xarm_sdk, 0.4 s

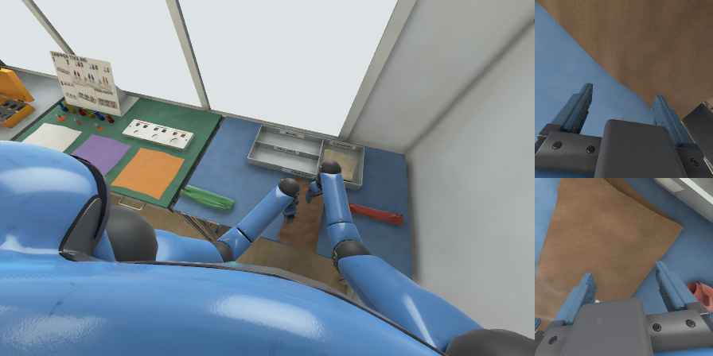R 548 -82 53, 0 0 -100, 63 -77 1, 85. L 432 41 55, 2 -1 -100, -82 -57 -1, 85. Base. Camera 95 20 897, 49 15 -86, 29 -96 0
right.set_servo_cartesian([547.8, -82.1, 53.0, 179.7, 0.0, 39.3])
right.set_gripper_position(767)
left.set_servo_cartesian([431.9, 41.1, 54.9, -179.4, -1.2, -55.1])
left.set_gripper_position(766)
base.move(0.0, 0.0, 0.0)

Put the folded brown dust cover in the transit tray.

right.set_servo_cartesian([530.1, -98.5, 55.6, 180.0, 0.4, 56.0])
left.set_servo_cartesian([448.5, 40.0, 55.5, -180.2, -0.1, -67.0])
